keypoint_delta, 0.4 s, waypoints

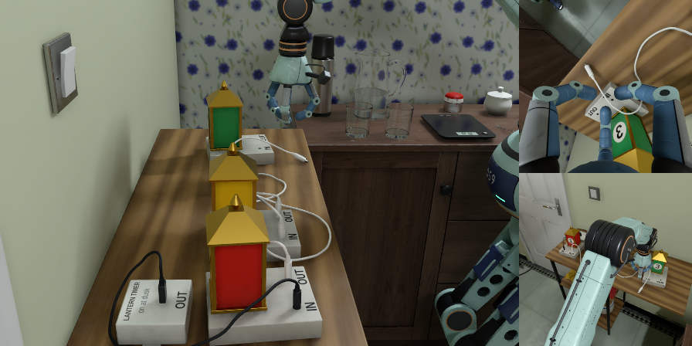R 71 382 1171, -1 100 0, -96 -1 -29, 28, tips 0 -22 132, 19 11 133, -19 11 132. Base. Camera 493, 0 40 92, 100 -1 0

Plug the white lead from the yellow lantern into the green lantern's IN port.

R540554524456503513450485506t500500500i500499500m500500500 B500500500
